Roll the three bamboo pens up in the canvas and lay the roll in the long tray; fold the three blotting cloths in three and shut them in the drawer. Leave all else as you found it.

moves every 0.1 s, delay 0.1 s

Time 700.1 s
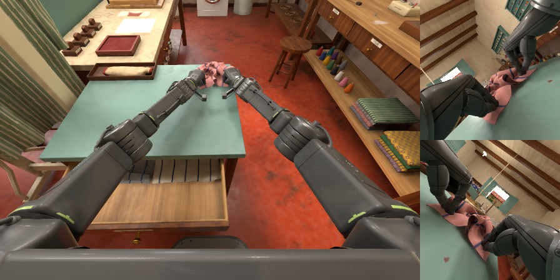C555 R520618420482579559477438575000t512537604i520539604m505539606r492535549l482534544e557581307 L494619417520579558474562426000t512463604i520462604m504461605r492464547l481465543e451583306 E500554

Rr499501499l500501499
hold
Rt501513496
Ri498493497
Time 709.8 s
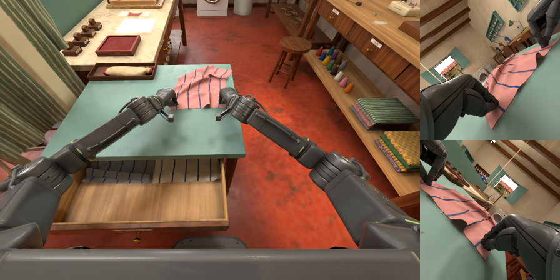C555 R515618383488588545477453585000t513539605i521541605m505539606r491536547l482535543e582597292 L465619382513588545475547415000t512462603i520461605m504460606r492464547l481465543e405591284 E500554

R506500491499502500500 L503501492500497500500
R507500490499502500500 L504501491500497500500
R508500489499502500500 L505501490500497500500
R508500489499502500500 L505501490499497500500
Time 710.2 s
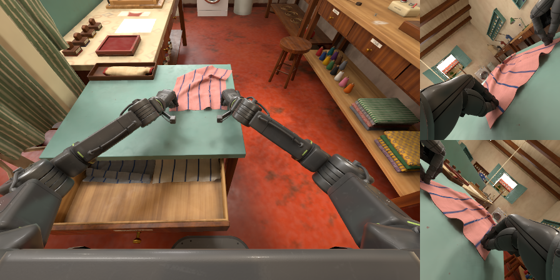C555 R517618380489589545479454586000t513539605i521541605m505540606r491536547l482535543e584598291 L466619379512589545477546414000t512462603i520461605m504460606r492464547l481465543e405593283 E500554

R507500489499502500500 L505501490499497500500
R507500489500502500500 L505501490499497500500
R507501490500502500500 L505501490499497500500
R507501489500502500500 L505501490499497500500
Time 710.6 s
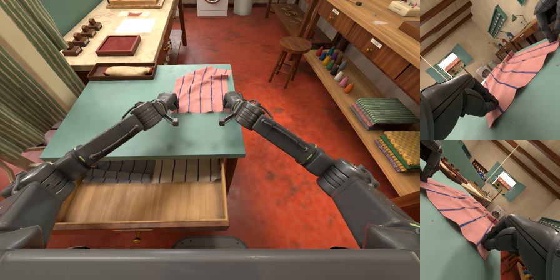C555 R520618377490589545480454587000t513539605i521541605m505540606r491536547l482535543e586599288 L467619376510589545480546413000t512462603i520461605m504460606r492464547l481465543e405594282 E500554

R507501490499502500500 L505501490
R506501491499502500500 L504501492500498500500
R505501493 L503501493500498500500
R503501495
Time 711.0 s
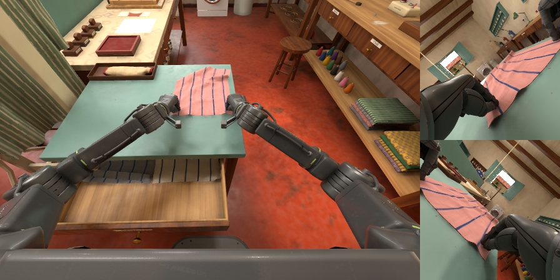C555 R522619373491589545483455587000t513540605i521541605m505540606r491536547l482535543e588600286 L469619373509589544482545413000t512462603i520461605m504460606r492464547l481465543e406596281 E500554

hold
hold
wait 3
B499501500
B498502500
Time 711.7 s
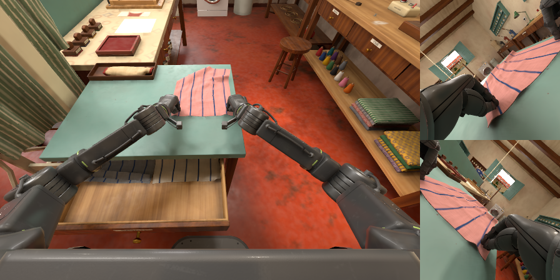C555 R523619373491589544483455588000t513540605i521541605m505540606r491536547l482535543e589600285 L469619372508589544483545412000t512462603i520461605m504460606r492464547l481465543e406596281 E500554

B496503500
L500501499 B496503500
B495504500
B494505500
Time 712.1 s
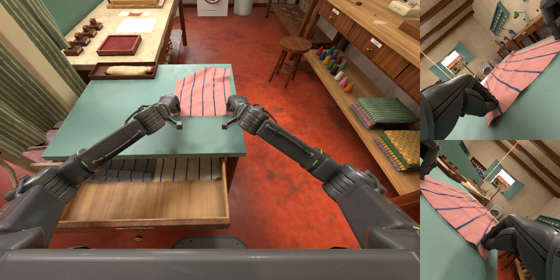C555 R523619373491589544483455588000t513540605i521541605m505540606r491536547l482535543e589600286 L469619372508589544483545412000t512462603i520461605m504460606r492464547l481465543e406596281 E500554

B493506500
B493506500
B492507501
B491507501
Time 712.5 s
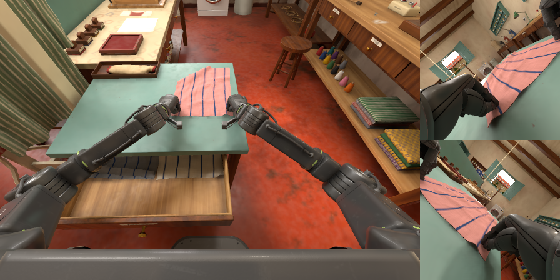C555 R523619373491589544483455588000t513540605i521541605m505540606r491536547l482535543e590600286 L469619372508589544483545412000t512462603i520461605m504460606r492464547l481465543e407596281 E500554

B490508500
B490508500
B489509500
B488509500
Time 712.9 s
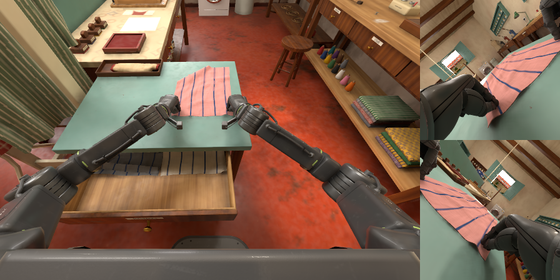C555 R523619373491589544483455588000t513540605i521541605m505540606r491536547l482535543e589600285 L469619372508589544483545412000t512462603i520461605m504460606r492464547l481465543e406596281 E500554

B488510500
B488510500
B487511500
B486511500
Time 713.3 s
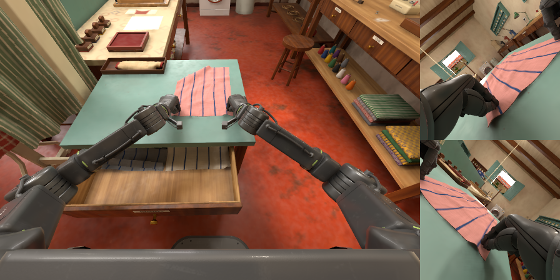C555 R523619373491589544483455588000t513540605i521541605m505540606r491536547l482535543e590600286 L469619372508589544483545412000t512462603i520461605m504460606r492464547l481465543e407596281 E500554

B486511500
B487511500
B486511500
B486511500
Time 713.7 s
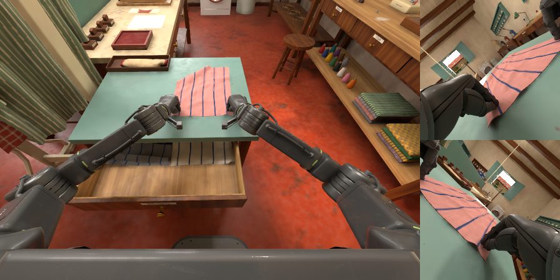C555 R523619373491589544483455588000t513540605i521541605m505540606r491536547l482535543e590600286 L469619372508589544483545412000t512462603i520461605m504460606r492464547l481465543e407596282 E500554

B486512501
B486512501
B486512500
B486511500
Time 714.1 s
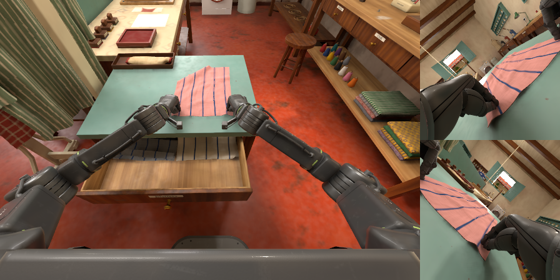C555 R523619373491589544483455588000t513540605i521541605m505540606r491536547l482535543e590600286 L469619372508589544483545412000t512462603i520461605m504460606r492464547l481465543e407596282 E500554

B487511500
B487510500
B487511500
B487510500
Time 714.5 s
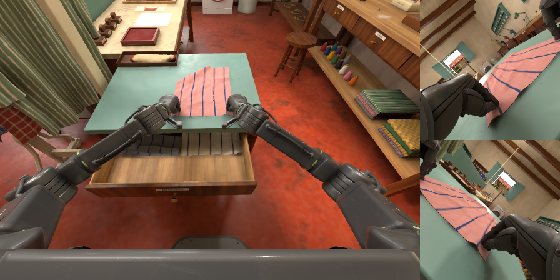C555 R523619373491589544483455588000t513540605i521541605m505540606r491536547l482535543e590600286 L469619372508589544483545412000t512462603i520461605m504460606r492464547l481465543e407596281 E500554

B488510500
B488509500
B489509500
B489509500
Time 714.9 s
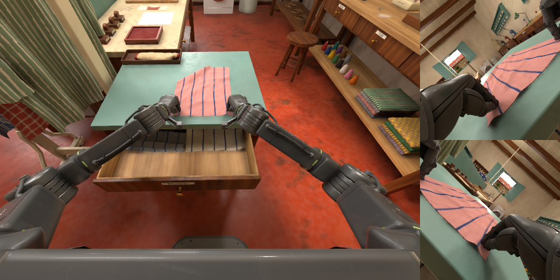C555 R523619373491589544483455588000t513540605i521541605m505540606r491536547l482535543e590600286 L469619372508589544483545412000t512462603i520461605m504460606r492464547l481465543e407596281 E500554

B490508500
B491508500
B492507500
B492506500
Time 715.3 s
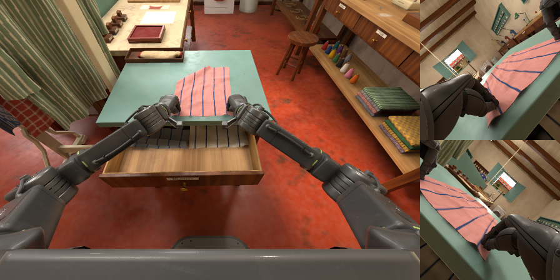C555 R523619373491589544483455588000t513540605i521541605m505540606r491536547l482535543e590600286 L469619373508589544483545412000t512462603i520461605m504460606r492464547l481465543e407596281 E500554

B493505501
B494505501
B495504500
B496504500
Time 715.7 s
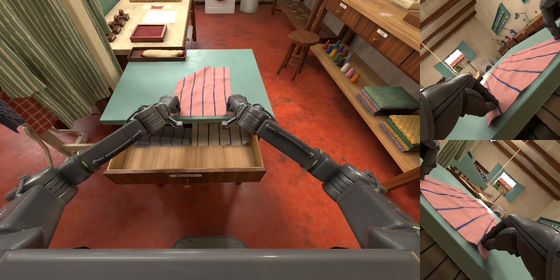C555 R523619373491589544483455588000t513540605i521541605m505540606r491536547l482535543e589600286 L469619373508589544483545412000t512462603i520461605m504460606r492464547l481465543e406596281 E500554

B497503500
B498502500
hold
hold
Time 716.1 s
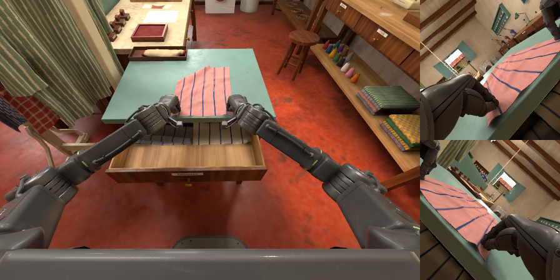C555 R523619373491589544483455588000t513540605i521541605m505540606r491536547l482535543e589600286 L469619373508589544483545412000t512462603i520461605m504460606r492464547l481465543e406596281 E500554

hold
R500500498500501500500 L500500497500499500500
R500500495500502500500 L500500495500498500500
R500500493500503500500 L501500493500497500500
R500500491500503500500 L501500491500496500500
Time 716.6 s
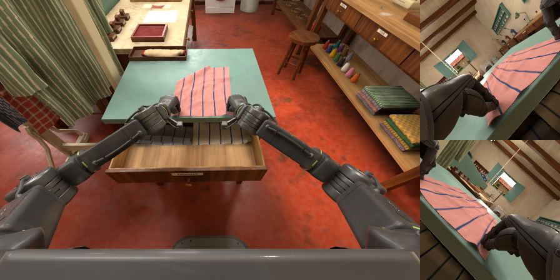C555 R523619372492589544484455588000t513540605i521541605m505540606r491536547l482535543e589600285 L469619372508589544484545412000t512462603i520461605m504460606r492464547l481465543e406597280 E500554

R500500490500504500500 L501500490500496500500
R500500489500504500500 L501500489500496500500
R499500489500504500500 L501500489500496500500
R499500489500504500500 L501500489500495500500
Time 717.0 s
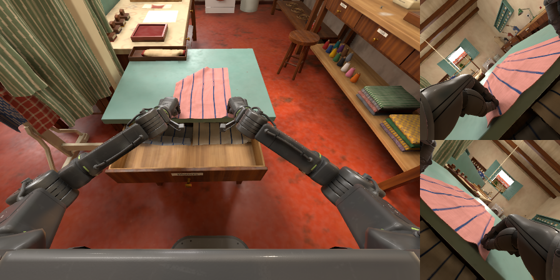C555 R523619369494589545488455588000t513540605i521541605m505540606r491536547l482535543e589602283 L469619369506589545488545412000t512462603i520461605m504460606r492464547l481465543e406598279 E500554

R499500489500504500500 L501500489500495500500
R500500490500504500500 L501500489500495500500
R500500491500503500500 L501500490
R500500493500503500500 L501500492500497500500
